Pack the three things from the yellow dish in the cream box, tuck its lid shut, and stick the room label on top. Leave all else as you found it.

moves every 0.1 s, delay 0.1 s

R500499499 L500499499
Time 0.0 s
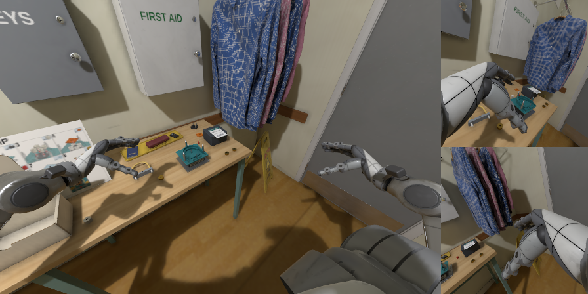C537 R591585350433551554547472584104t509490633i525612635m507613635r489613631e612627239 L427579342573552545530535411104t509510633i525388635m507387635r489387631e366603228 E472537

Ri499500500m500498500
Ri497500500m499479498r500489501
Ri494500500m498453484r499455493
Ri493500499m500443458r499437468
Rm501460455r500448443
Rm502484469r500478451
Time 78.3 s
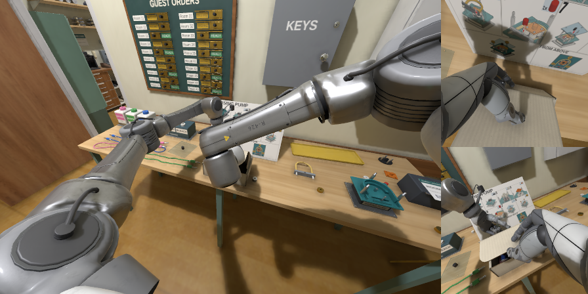C537 R501594362458565563583500556008t516533634i517567636m507547580r489543571e563509296 L511613401548563439520424438048t511493634i516406635m506453580r489457571e431566353 E527536

R503514505i499502500
R503512506
R504510508i499503500
R504509509i499504500
R504508510i499505501
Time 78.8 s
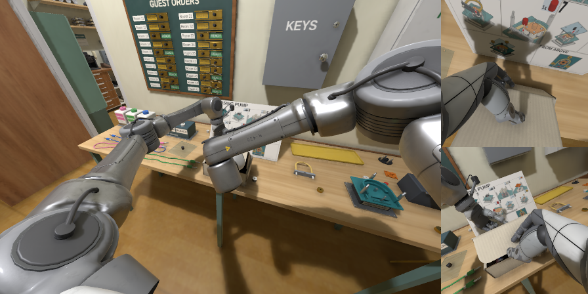C537 R502601366457564564583500556007t516533634i517565635m507547580r489543571e562515299 L511613401548563439520424438047t512492634i516406635m506453580r489457571e431566353 E527536

R504506510i499506501 Lt500501500
R505504510i498507502
R505504510i498507502 L500500498501500500500
R502507504i498508502 L499500496506500498500
R499512496i498508501 L499501494511500497500
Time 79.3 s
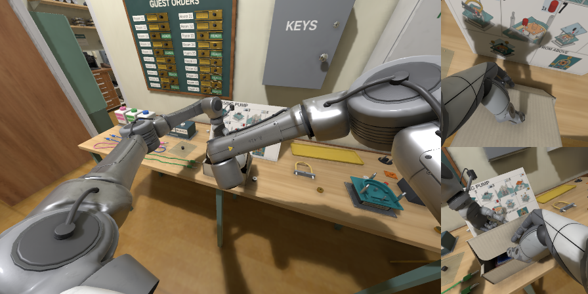C537 R504605372457564564583500556007t516533634i517565635m507547580r489543571e563519300 L511613401549563439520424437047t512492634i516406635m506453580r489457571e431566353 E527536

R498515492i498508501 L498502493513500496500
R499516492 L498502492514500495500
R499513493 L499502492513500495500
R499508492 L499503493512500496500r500500501
R499503491 L499504493513500496500
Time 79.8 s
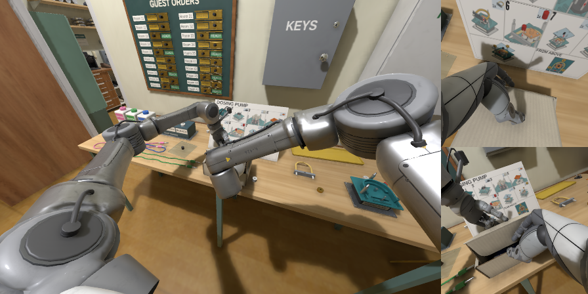C537 R503613369457564564583500556009t516533634i516569635m507547580r489543571e561524302 L511614400554571455515439422047t512492634i516406635m506453580r489457571e418567349 E527536

R499499486 L498503493515500495500
R501494470i499504501e499491498 L498503493516501494500t500501500r500499500
R508490456500501501500i499503501e504485496 L499502493518501494500
R525490458500504505500i500497500e521488495 L499500493519500494500
R543493468500508510500i501495499e539493493 L499500494518500494500
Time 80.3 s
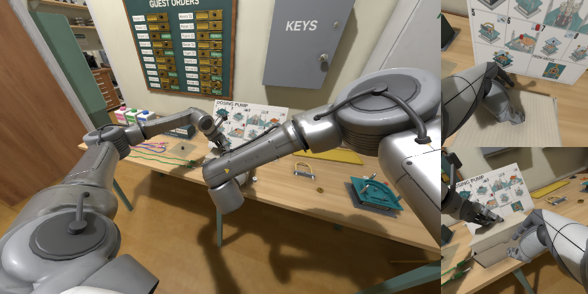C537 R504613356457564564583500555011t516533634i516573637m507547580r489543571e562521301 L510615398560576475510461408047t511493634i516406635m506453580r489456571e407568343 E527536

R553495477500509512500 L500501496518500494500t500502500
R555496481500510512500 L500502496518500494500
R554495482500510512500 L500502496517500494500
R553496482500510512500e552498480 L500501497516500494500
R554496482500510511500e552497476 L501500497516500494500t500499500
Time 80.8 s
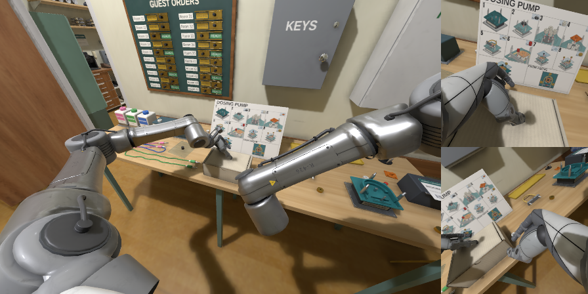C537 R530609344456555571589519541009t516533634i517568636m507547580r489543571e587519296 L510615398568573499508492401049t511495634i516406635m506453580r489456571e398569338 E527536

R554496482500509511500e553498471 L499499498514500495500t500497500
R554496482500509512500e553498465 L491487501
R554496482499510512500e550498460 L481473504501499502500t501496500
R553495482500510511500e548497456 L467471506496500504500
R553495481500509511500e545498451 L456478507494501504500
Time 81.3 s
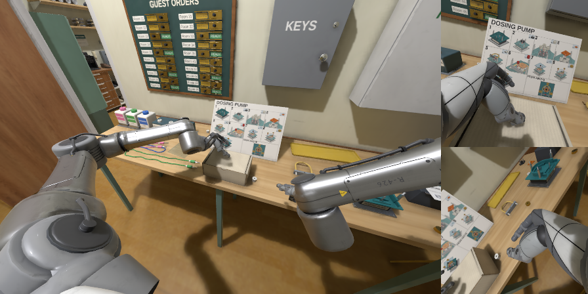C537 R560607336458546578589539525009t516533634i517568636m507547580r489543571e616517278 L505609399572569511508508401048t511493634i516406635m506453580r489456571e391568333 E527536

R553495481500509512500e542498445 L451483509493501504500t500501500
R553495482500510512500e537497443 L454485510493500504500
R554496483500510512500e531498442 L472490506
R554497484500510512500e526498441 L491497501498500501500
R554498484499510512500e520498442 L500500499
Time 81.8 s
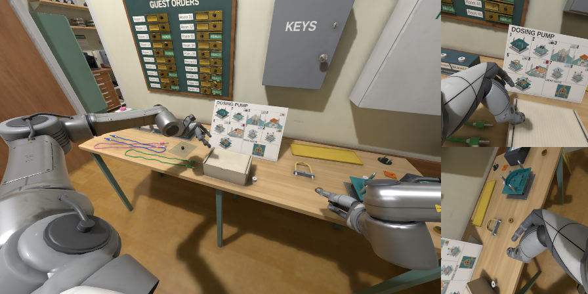C537 R590604328463537585580559509008t516533634i517568636m507547580r489543571e639516249 L483601403567574503507497400047t511493634i516406635m506453580r489456571e382550326 E527536

R554497484500510512500e514498446
R554497484500510513500e510498449
R553498485500511513500e506499456
R553499487500511513500e504503461
R554501488499511514500e503505466
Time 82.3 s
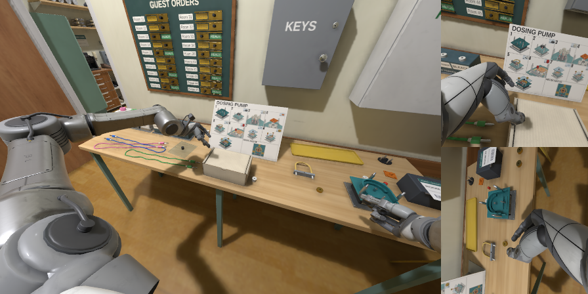C537 R619603321473530591564577494008t516533634i517568636m507547580r489543571e647515219 L483601403567575502507496400048t511493634i516406635m506453580r489456571e381550326 E527536

R554502488499511515500e503508471
R553502489500512515500e503511475
R552502491500511514500e504517479
R552503493500510512500e505521482
R554504494501509511500
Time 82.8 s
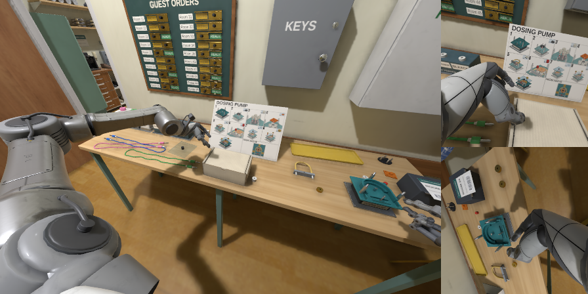C537 R649604316486526596538591481008t516533634i517568636m507547580r489543571e649520202 L483601403567575502507496400048t511493634i516406635m506453580r489456571e381550326 E527536

R554506495501509511500
R553509497501509511500
R552511500501509512500
R551513503501509512500
R549515506500510512500
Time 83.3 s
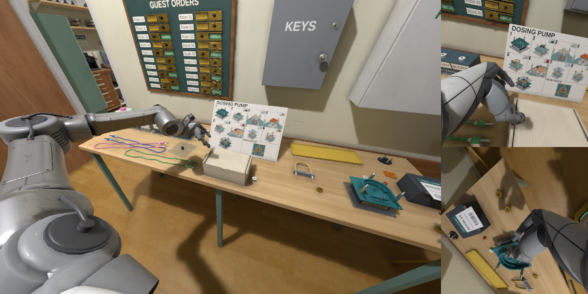C537 R680608315497524597514596477008t516533634i517568636m507547580r489543571e652534199 L483601403567575502507496400048t511493634i516406635m506453580r489456571e381550326 E527536

R546516509500510513500
R540516510501509512500
R524512508501506508500
R507505504500503503500
R498501501
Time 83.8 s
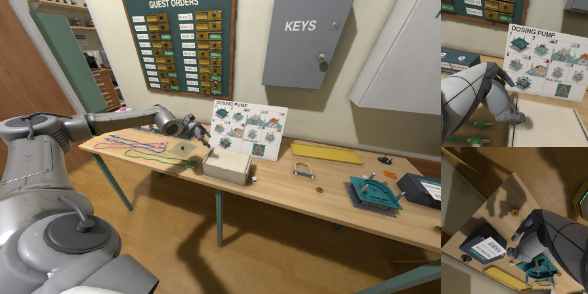C537 R705616319508524597491597477008t516533634i517568636m507547580r489543571e653548210 L483601403566575502507496400048t511493634i516406635m506453580r489456571e381550326 E527536

hold
hold
hold
hold
hold
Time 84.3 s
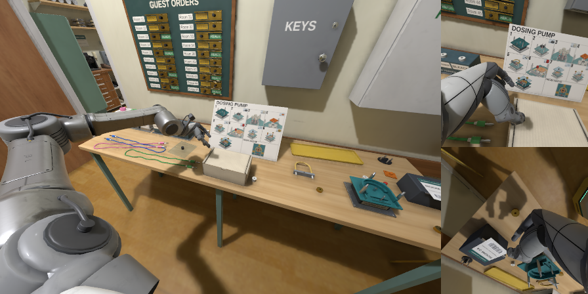C537 R705616319509524597490597476008t516533634i517568636m507547580r489543571e654549211 L483601403567575502507496400048t511493634i516406635m506453580r489456571e381550326 E527536

R498499500 L499499500
R497499500
hold
L499500499
hold
L499499499
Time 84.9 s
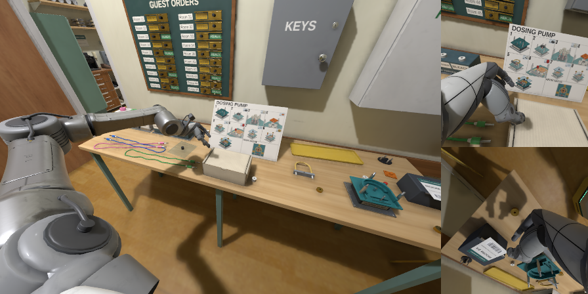C537 R704616320508524597490597476008t516533634i517568636m507547580r489543571e654548211 L483601403567575502507496400048t511493634i516406635m506453580r489456571e381550326 E527536

R502500502t500498501i500501500
R507503509
R511506514t500499500
R510507516e499513527
R507505517500500500500
